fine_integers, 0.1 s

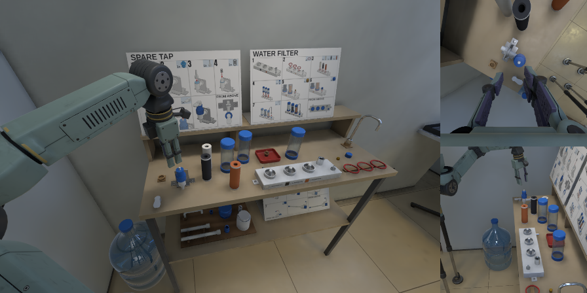R 707 23 181, 14 -1 -99, -89 -45 -13, 40. Base. Camera 242 -22 518, 80 -20 -57, -25 -97 0
70703,2346,18053,-26081,16115,-1963,4032,0,0,0

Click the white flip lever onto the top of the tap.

70055,5088,16553,-27924,12036,-3332,4035,16,-3,0
